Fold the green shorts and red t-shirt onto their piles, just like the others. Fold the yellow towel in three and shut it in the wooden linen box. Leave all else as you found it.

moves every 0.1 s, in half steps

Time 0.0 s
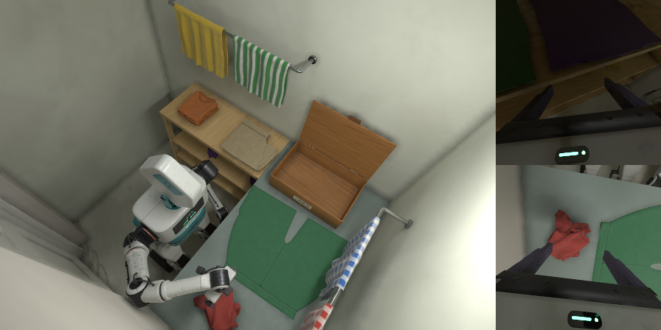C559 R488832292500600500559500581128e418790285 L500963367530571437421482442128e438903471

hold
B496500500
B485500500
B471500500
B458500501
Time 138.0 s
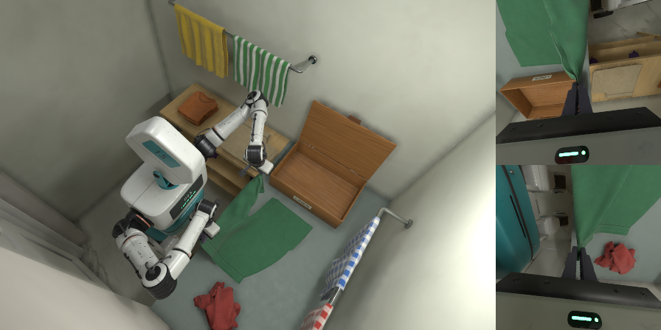C559 R464826343487598484576500435008e444743287 L529801419519595525419500559003e520747477

R494490505 L503488518504500498500e485488511
R494490503 L503490514504500498500e489492509
R496494502 L501494510e494496505
R498496502 L502496506502500498500
hold
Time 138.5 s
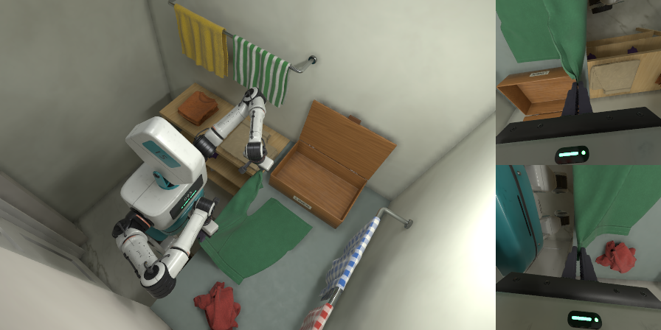C559 R462824344487598484576500435008e443742287 L530799423520594528419500559003e517745479

hold
hold
hold
hold
hold
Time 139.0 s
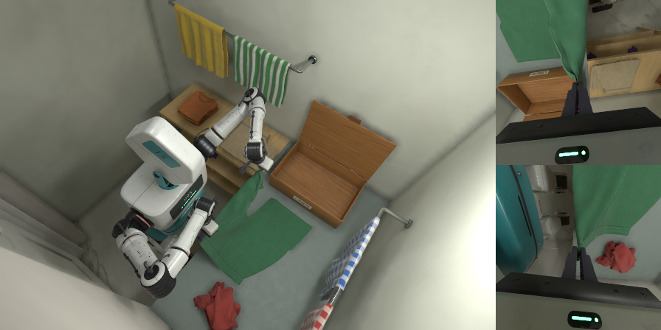C559 R462824344487598484576500435008e443742287 L530799423520594528419500559003e517745479

hold
hold
R502502498 L504504500
R504508496 L508508501
R509514491 L516514499
R511520487 L524518500
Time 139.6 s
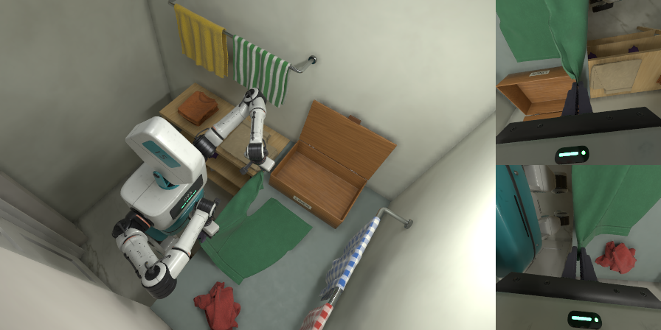C559 R464826343487598484576500435008e444743287 L532801423520594528419500559003e518746479

R515526483 L532526497498500500500
R520532482 L537532493
R522532480 L537536485
R524528480502500498500 L534536477500502500500
R524526480 L533536471
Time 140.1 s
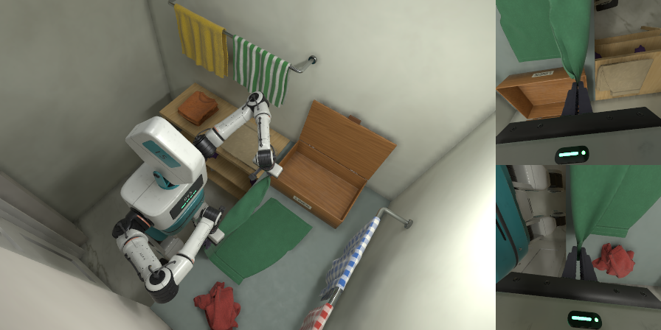C559 R469834338487598485576500435008e445748284 L541809420520594527420499559003e522749476

R522524480502500498500 L534534471498502500500e514498475
R522522480502500498500 L534534473
R522520482 L533534471498502500500
R522520482500500496500 L535534469498502500500
R523518484502500496500 L535532469
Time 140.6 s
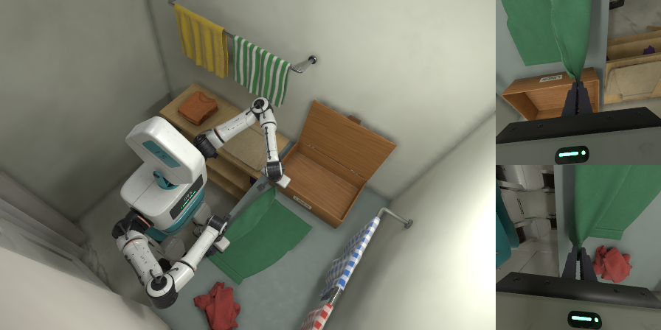C559 R475840333488598486576500435008e445753281 L551819411519595526420499560003e526750468

R521518484 L533532471498502500500
R520520482502500498500 L533532471
R521520484e497508492 L534532471498502500500
R521518484502500498500e498506496 L535534469
R521518484 L535534469498502500500
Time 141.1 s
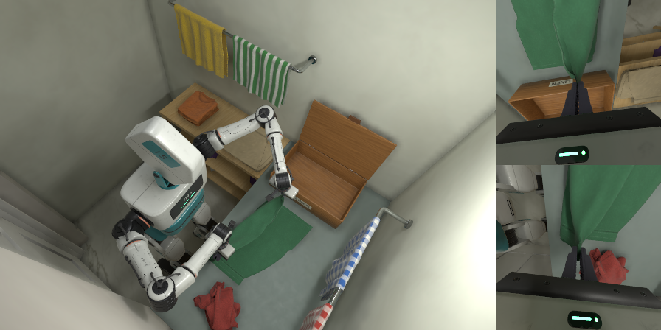C559 R481846328490599489576501435008e444757279 L560828403519595525421499561003e531753459

R521520484502500498500 L533534471e511506467
R521522484502500496500 L533534471498502500500
R519522484 L533534471
R519520484500500498500 L533536471496502500500
R521520484502500498500 L533536471
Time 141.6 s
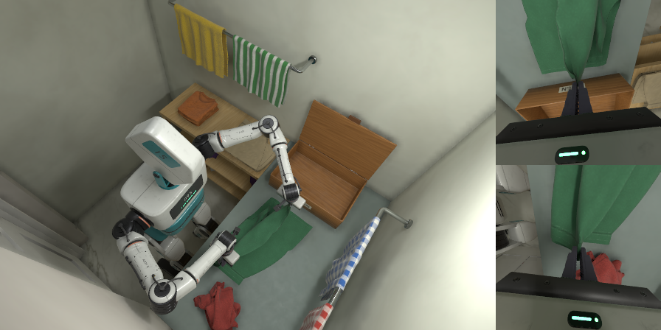C559 R486851324491599490576500435008e445761278 L568837396518595524422499562003e535756449

R521522484 L533536471498504500500
R519522484502500498500 L533534471498504500500
R519522484502500496500 L533536471498502500500
R519520484 L533536471498502500500
R519520486502500498500 L533536471498502500500e505522462
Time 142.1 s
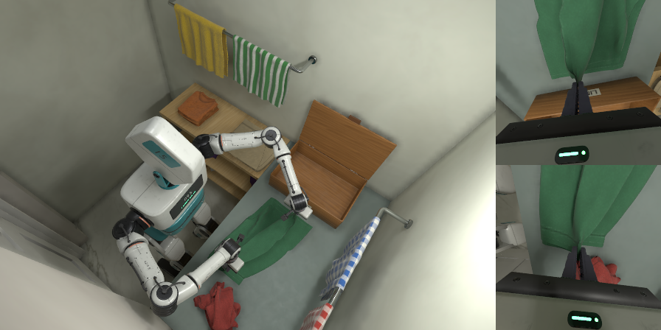C559 R492857320493599492576500435008e445765276 L578847388518596522423500564003e538763439

R519522486502500498500 L532536473498502500500e503520462
R519520484 L530536472498502500500
R519520486502500498500 L528534472498502500500
R515518489 L526528476498502500500
R513512489500500498500 L522522482498502500500
